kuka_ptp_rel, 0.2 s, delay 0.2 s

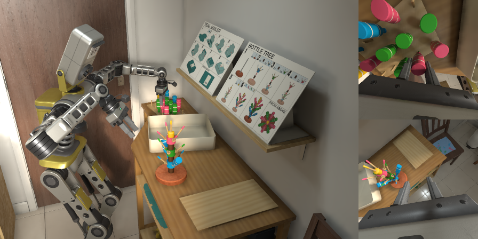R joints 130 70 -91 132 -89 90 62, 391 -250 374, 61 0 -79, -1 -100 0, 43. L joints 65 86 -72 76 -91 82 -20, 366 592 110, 0 1 -100, -16 -99 -2, 33. Torso joints 396. Base. Camera 706 -1365 1047, -10 88 -47, 99 12 1

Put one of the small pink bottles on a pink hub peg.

R: PTP_REL {A1 0.00, A2 0.06, A3 0.00, A4 0.01, A5 0.00, A6 -0.01, A7 -0.04}
L: PTP_REL {A1 1.21, A2 2.79, A3 2.04, A4 7.33, A5 2.18, A6 2.52, A7 4.54}
L: GRIP(26.6)
